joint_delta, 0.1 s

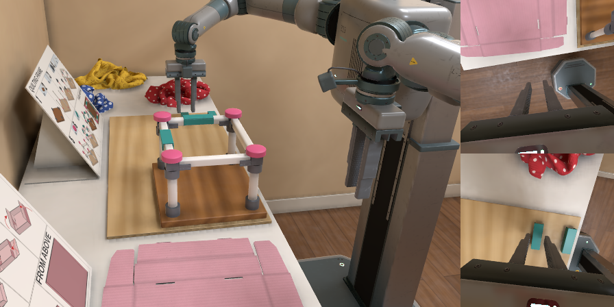R joints 92 66 -104 116 -95 79 -40, 509 -390 56, 0 -1 -100, -100 0 0, 37. L joints 84 95 -64 141 106 -102 46, 313 449 221, 0 0 -100, -2 -100 0, 31. Torso joints 692. Base. Camera 713 1100 640, -21 -87 -45, -97 22 4

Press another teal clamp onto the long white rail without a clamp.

R489498497499490487505500 B500500500
